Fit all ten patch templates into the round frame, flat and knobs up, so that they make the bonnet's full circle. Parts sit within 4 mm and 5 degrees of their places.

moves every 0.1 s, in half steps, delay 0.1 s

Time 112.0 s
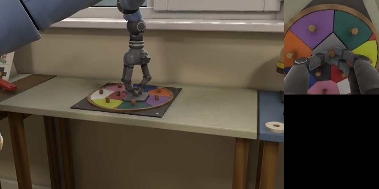C518 R492608580497600495416495446006t500483676i515515678m485508677e514477487

R497506499
R497502499
R497502499
hold
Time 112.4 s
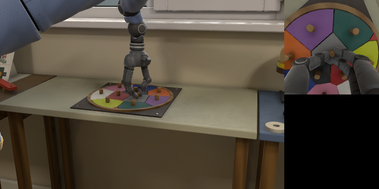C518 R492610580496600494416494446006t500483676i515515678m485508677e514478487

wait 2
Rt500501500i500497499
R498498501t500501500i500499500
Rt500498500i500502500m500502500
Rt500497500i500503500m500503500
Rt500496500i500504500m500505500
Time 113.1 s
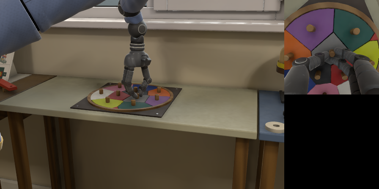C518 R492610581496600494416494446010t500481677i515517679m485510677e514478488

R497496499t500492500i500507500m500513501
R497480499t500485500i500514500m500520501
R496458500t500479500i500521500m500526501
R496430500502500499500t500475500i500525500m500528500e488464486
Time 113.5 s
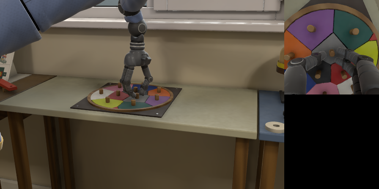C518 R492606580496600494416494446041t500466677i515531679m485529678e513476487

R495410503503500498500t500475500i500525500m500527500e485452481
R495398503t500484499i500517499e482450480
R493398504501500497500e480452481
R494402506502500496500t500498500e478454482
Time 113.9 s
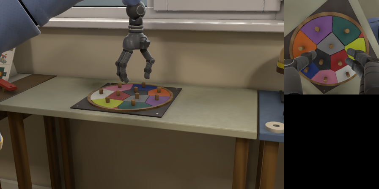C518 R491587581498600496416496446089t500443676i515554678m485554679e510465482

R494406506503500498500e478456482
R494416506i500501500
R495434503502500499500
R497456502502500496500
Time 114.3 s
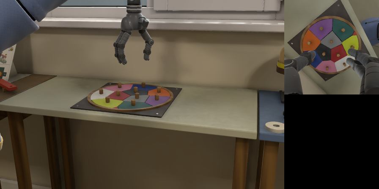C518 R490570582499600499416498446091t500442677i515556678m485555678e506456478

R497472502
R496486500502500499500
R496494500
hold
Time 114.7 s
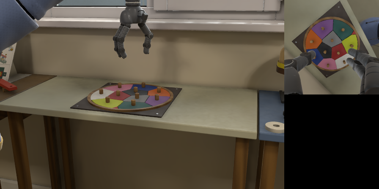C518 R490566582500600500416500446091t500442677i515556678m485555678e505455476

hold
hold
hold
hold
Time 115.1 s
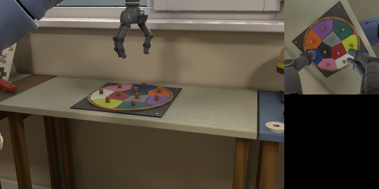C518 R490566583500600500416500446091t500442677i515556678m485555678e505455476

hold
hold
hold
hold
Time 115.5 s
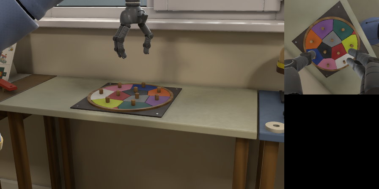C518 R490566583500600500416500446091t500442677i515556678m485555678e505455476

done
